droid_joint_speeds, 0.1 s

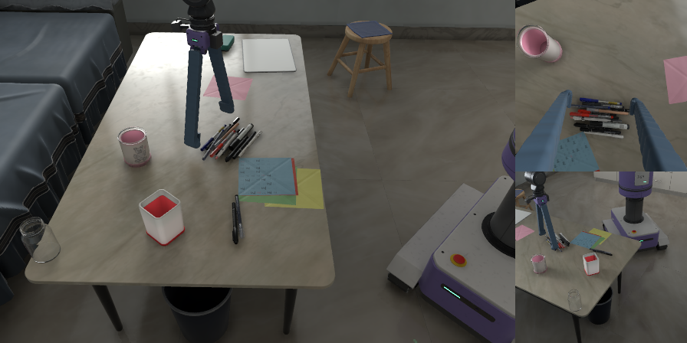R joints 56 79 37 0 63 15, 568 -814 532, 0 0 -100, -95 -33 0, 174. Torso joints 15. Camera 1172 7 1264, -52 -53 -68, -72 70 1

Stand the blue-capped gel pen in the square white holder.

[0.00, 0.00, 0.01, 0.00, -0.01, 0.00, 0.08, 0.000]
